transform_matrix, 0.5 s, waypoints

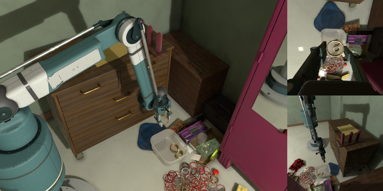R 688 -563 389, 13 -11 -99, 69 -70 17, 68. Camera -482 -645 1807, 69 14 -71, 20 -98 1
matrix: 0.708 0.695 0.130 0.688 0.707 -0.699 -0.108 -0.563 0.015 0.168 -0.986 0.389; gripper: 0.068

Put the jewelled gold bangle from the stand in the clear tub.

matrix: 0.708 0.695 0.127 0.688 0.706 -0.700 -0.105 -0.563 0.016 0.164 -0.986 0.248; gripper: 0.060
